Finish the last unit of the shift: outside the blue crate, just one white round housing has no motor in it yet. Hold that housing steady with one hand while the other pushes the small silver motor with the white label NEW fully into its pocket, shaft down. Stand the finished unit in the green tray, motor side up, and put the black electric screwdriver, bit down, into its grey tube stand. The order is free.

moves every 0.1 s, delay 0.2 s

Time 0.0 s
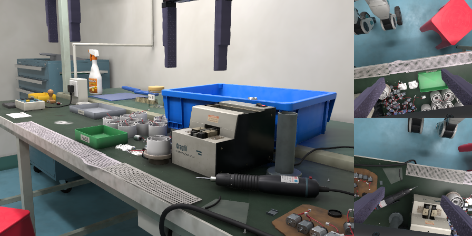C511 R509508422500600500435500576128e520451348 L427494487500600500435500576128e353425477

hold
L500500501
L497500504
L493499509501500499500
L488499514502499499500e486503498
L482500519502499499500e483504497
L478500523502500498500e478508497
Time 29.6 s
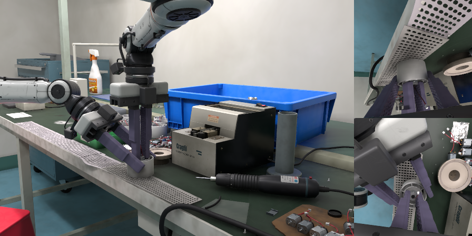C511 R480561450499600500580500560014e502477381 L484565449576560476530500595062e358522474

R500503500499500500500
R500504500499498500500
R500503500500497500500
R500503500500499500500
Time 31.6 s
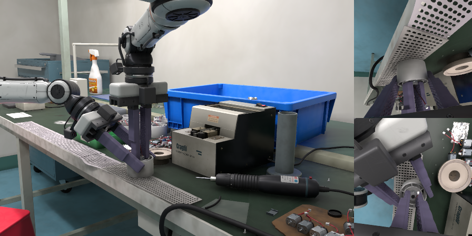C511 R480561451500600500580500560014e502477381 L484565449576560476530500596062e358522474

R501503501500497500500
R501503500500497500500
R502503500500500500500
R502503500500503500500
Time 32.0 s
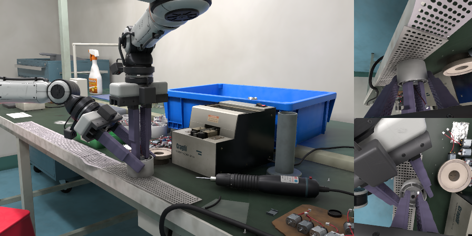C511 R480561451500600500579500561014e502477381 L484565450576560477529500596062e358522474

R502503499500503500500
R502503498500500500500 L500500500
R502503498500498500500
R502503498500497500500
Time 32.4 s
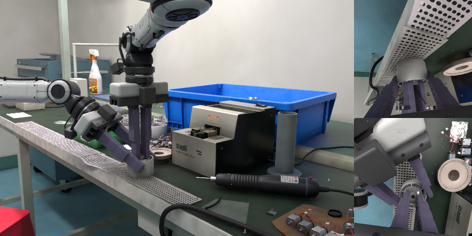C511 R480561451499600500581500559014e502477381 L484565449576560476530500595062e358522474

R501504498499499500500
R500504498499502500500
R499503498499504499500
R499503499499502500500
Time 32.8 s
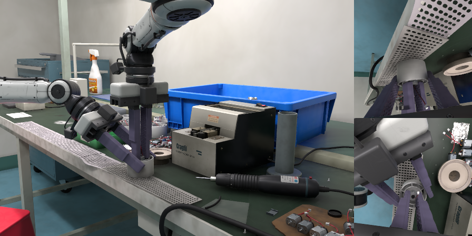C511 R480561450499600500579501561014e502477380 L484565449576560476530500595062e358522474

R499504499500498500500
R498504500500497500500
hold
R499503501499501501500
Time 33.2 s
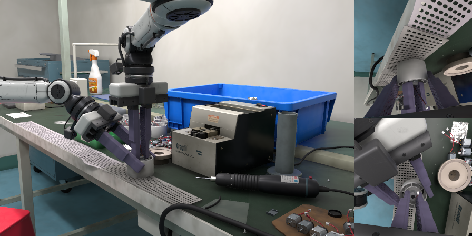C511 R480561451500600501580500560014e502477381 L484565449576560476529500596062e358522474

R499503501500503501500
R499504501
R500503501500499500500
R501503501500497500500
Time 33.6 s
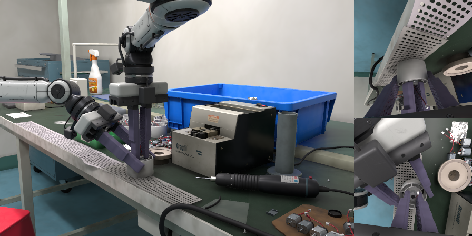C511 R480561451500600500581500559014e502477381 L484565450576560476530500595062e358522474

R501503501500497500500
R502503500500500500500
R503503500500503500500
R503503499
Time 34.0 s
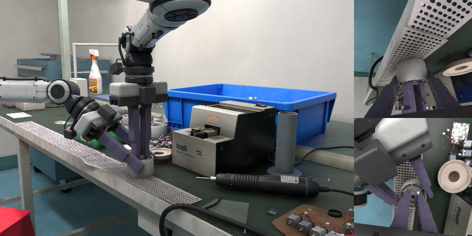C511 R480561451500600500579500561014e502477381 L484565450576560477529500596062e358522474

R503503498500500500500
R504503498500498500500
R503503497500497500500
R503504497500500499500
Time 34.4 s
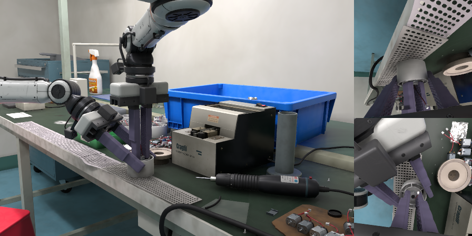C511 R480561451499600500580501560014e502477381 L484565449576560476530500596062e358522474

R502503498499503499500
R502503498499504500500
R501504497499502500500
R500504498499498500500
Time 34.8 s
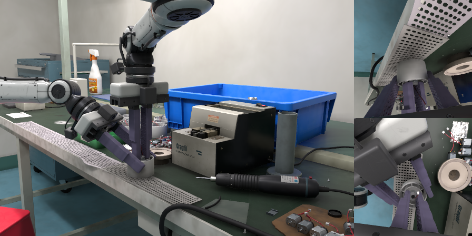C511 R480561450499600500580500560014e503477380 L485565449576560476530500595062e358522474

R500503498499497500500
R499504498
R498504498500502500500
R497503499499503500500
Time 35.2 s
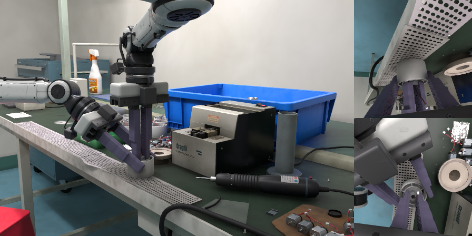C511 R480561450499600500579500561014e503477380 L484565449576560476530500596062e358522474

R497503500499502500500
R498504500499499500500
R498504501500497501500
hold
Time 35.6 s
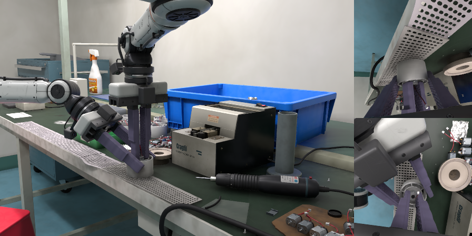C511 R480561450500600500580500559014e502477381 L484565449576560476530500595062e358522474

R498503501500500500500
R499503501500502500500
R500503501500502501500
R500504500500500501500
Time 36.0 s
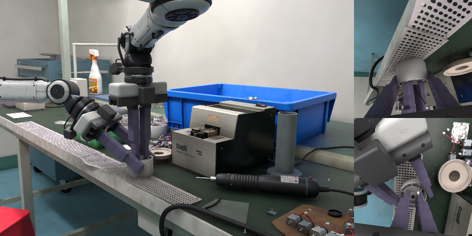C511 R480561451500600500580500560014e502477381 L484565450576560476530500596062e358522474

R500503500500498500500
R500503499500497500500
R501503499500499500500
R501503499500503500500
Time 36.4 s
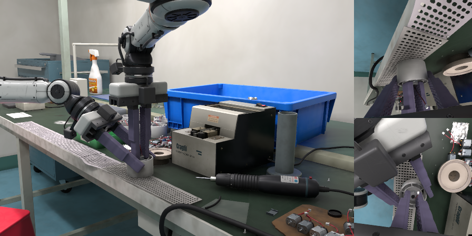C511 R480561451500600500579500561014e502477381 L484565450576560477529500596062e358522474

hold
R501504499
R501503498500498500500
R501503499500497500500
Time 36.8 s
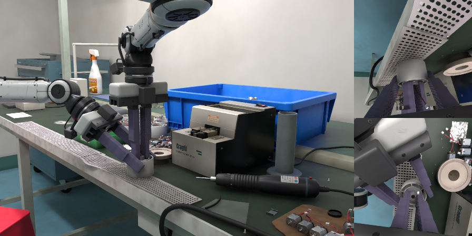C511 R480561451500600500581500559014e502477381 L484565449576560476530500595062e358522474

R501504499499499500500
R500504499499502500500
R500503499500503500500
hold
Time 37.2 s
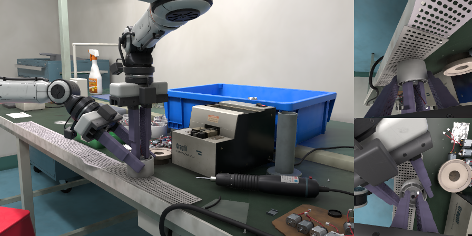C511 R480561451500600500580500561014e502477381 L484565449576560476530500595062e358522474

R500503500500499500500
R500503500499497500500
hold
R500504500500501500500
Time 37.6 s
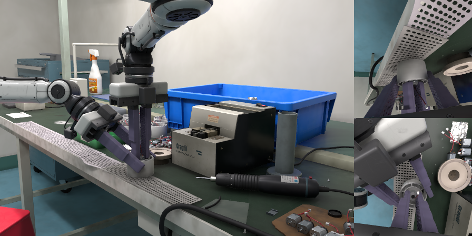C511 R480561451500600500580500560014e502477381 L484565449576560476529500596062e358522474

R500504500500503500500
R500503500
R501503500500500501500
R501503500500498501500
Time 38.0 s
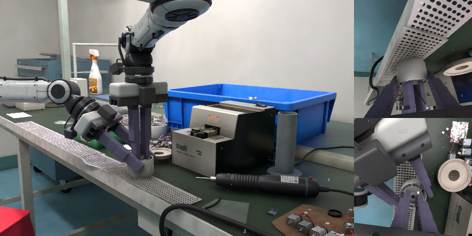C511 R480561451500600500580500559014e502477381 L484565449576560476530500595062e358522474

R501503500500497500500
R501503499500499500500
R501503499500502500500
R501504499500504500500
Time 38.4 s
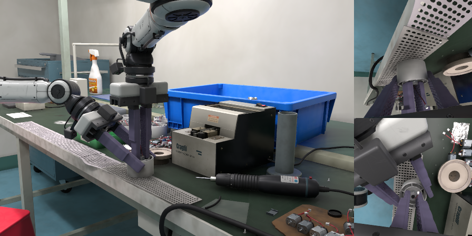C511 R480561451499600500579500561014e502477381 L484565450576560476529500596062e358522474

R501503498499502500500
R501503498499498500500
R500503498500497500500
R499504498
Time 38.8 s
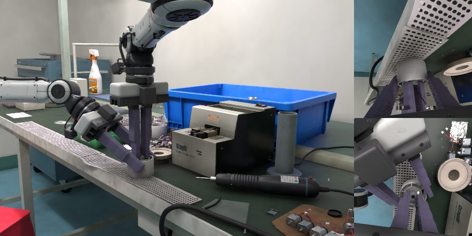C511 R480561451499600500580501559014e502477381 L484565449576560476530500595062e358522474

R499504499499502500500
R499503499499503500500
R498503500
R498504500500499500500
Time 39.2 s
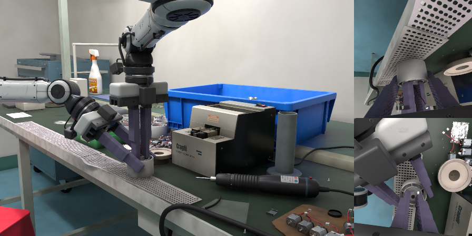C511 R480561450500600500580500560014e502477381 L484565449576560476530500595062e358522474

R499504501500497500500
R499503501
R499503501500500501500
R500503501500503501500
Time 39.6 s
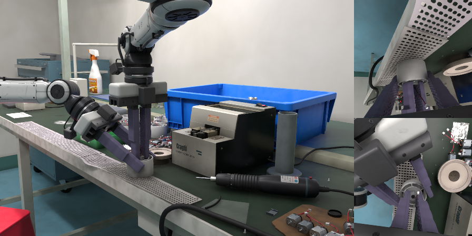C511 R480561451500600500579500561014e502477381 L484565450577560477529500596062e358522474

R501503501
R501504500500500500500
R502503500500497500500
R503503499500497500500
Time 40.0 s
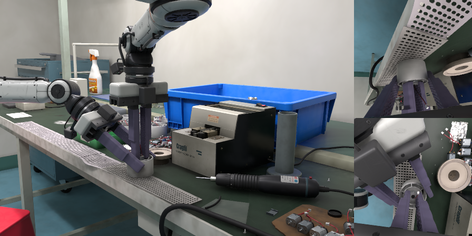C511 R480561451499600500581501559014e502477381 L484565450576560476530500595062e358522474

R503503498500500500500
R503503498500503500500
hold
R502503499499502499500
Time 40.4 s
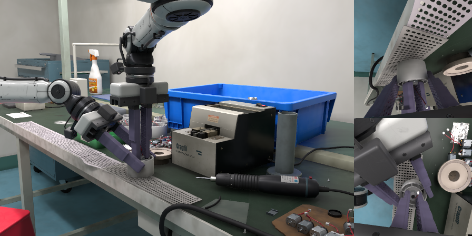C511 R480561451499600500580501560014e502477381 L484565449576560476530500595062e358522474

hold
hold
R500500500500500500500
hold
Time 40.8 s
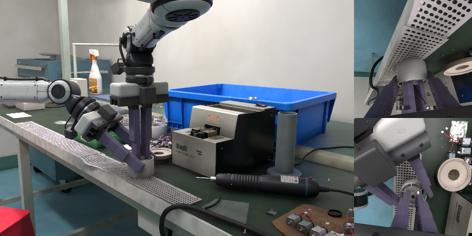C511 R480561451499600500581501559014e502477381 L484565449576560476530500595062e358522474

hold
hold
R501500500500500500510
R501500500500500500508
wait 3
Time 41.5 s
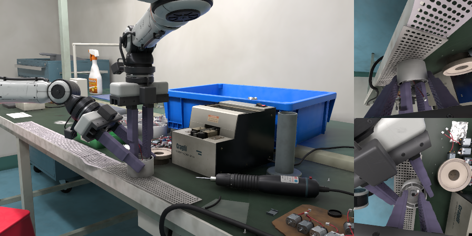C511 R480561451499600500581501559024e502477381 L484565450576560476530500596062e358522474

hold
R501499499501499500500
R502497498503498502500
R502495498505499504490
R502494498508500507500
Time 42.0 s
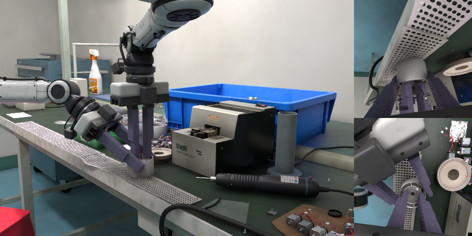C511 R480561450499600500580500559022e503477380 L484565450576560476530500596062e358522474

R502493497511500509488
R502495497513500510500
R502496498515499511500
R501498498515499511500
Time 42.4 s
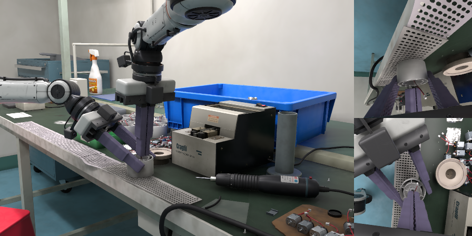C511 R481558449488598515580500560000e513478367 L484565450576560476530500595062e358522474

R501499498515500511500
R500501500513500510500
R499502502511500509500
R497504503508500507500
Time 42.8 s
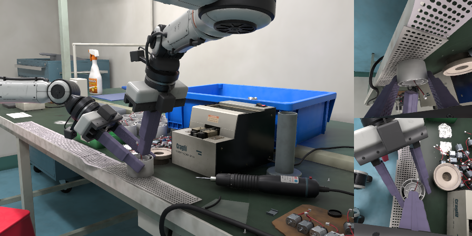C511 R482557449475591534579499561000e519483355 L484565450576560476530500595062e358522474

R497505503506500504500
R498505503
R498504503501500501500
hold
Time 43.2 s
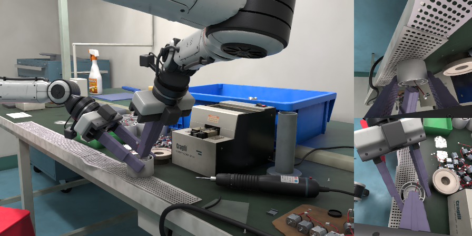C511 R481559450466583545579499561000e520489347 L484565450576560476530500596062e358522474

R499501501
hold
hold
hold
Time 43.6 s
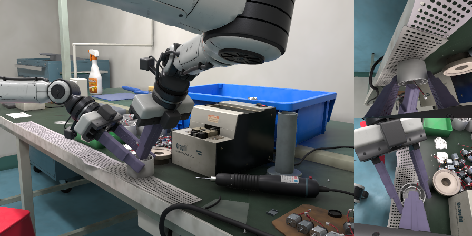C511 R480560450465582546579499561000e520491348 L484565449576560476530500596062e358522474

R500501500
R499503501
R498505501
R498505501
R499504501
R499504501
